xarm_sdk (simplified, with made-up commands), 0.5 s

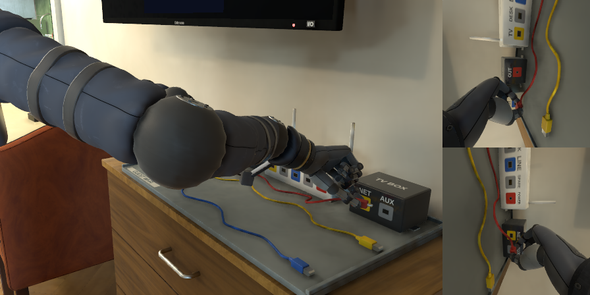R 629 -443 919, 36 -66 -67, 91 40 9, 0, tips 15 40 124, 15 64 125, 6 44 68, -10 40 59, -21 39 54. L 640 16 912, 33 62 -71, -89 45 -3, 2, tips 14 -35 124, 16 -59 126, 7 -44 64, -10 -41 57, -21 -40 52. Base. Camera -27 -876 1247, 59 75 -29, 79 -61 0
right.set_servo_cartesian([628.5, -442.9, 919.5, 172.2, 47.8, 108.1])
right.set_gripper_position(0)
right.move_thumb(14.9, 40.3, 123.7)
right.move_index(15.3, 63.9, 124.8)
right.move_middle(6.1, 43.5, 67.8)
right.move_ring(-9.7, 39.9, 59.3)
right.move_little(-21.1, 39.2, 53.8)
left.set_servo_cartesian([639.6, 16.2, 912.1, -177.3, 44.4, -114.7])
left.set_gripper_position(14)
left.move_thumb(13.7, -34.9, 124.0)
left.move_index(15.7, -59.3, 125.7)
left.move_middle(6.7, -43.6, 64.0)
left.move_ring(-9.6, -40.6, 57.1)
left.move_little(-21.5, -40.3, 52.1)
base.move(0.0, 0.0, 0.0)

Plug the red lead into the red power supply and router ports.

right.set_servo_cartesian([616.9, -387.3, 929.5, 171.8, 47.7, 129.1])
right.move_thumb(18.9, 67.1, 110.7)
right.move_index(20.5, 35.9, 113.1)
right.move_middle(6.1, 43.5, 63.4)
right.move_ring(-9.6, 41.6, 56.1)
right.move_little(-21.1, 40.2, 51.8)
left.set_servo_cartesian([629.9, -10.7, 923.1, -177.4, 44.0, -135.0])
left.set_gripper_position(0)
left.move_thumb(16.4, -49.5, 119.1)
left.move_index(17.7, -45.0, 120.4)
left.move_middle(6.7, -44.6, 63.0)
left.move_ring(-10.3, -43.3, 55.3)
left.move_little(-21.5, -41.3, 51.1)
